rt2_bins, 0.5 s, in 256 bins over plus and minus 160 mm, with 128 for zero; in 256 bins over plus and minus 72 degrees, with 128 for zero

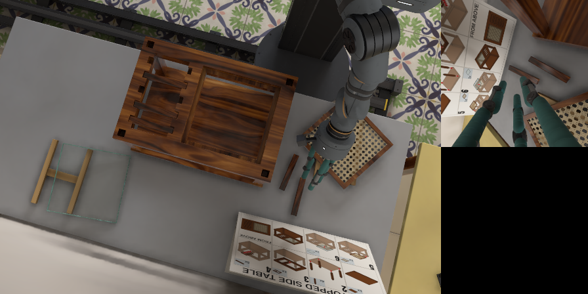R 575 57 120, 60 -2 -80, -40 -87 -28, 35. Base. Camera 735 -179 1350, -15 -4 -99, -27 96 0

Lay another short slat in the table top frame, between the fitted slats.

0 135 126 110 130 126 127 185 128 128 128
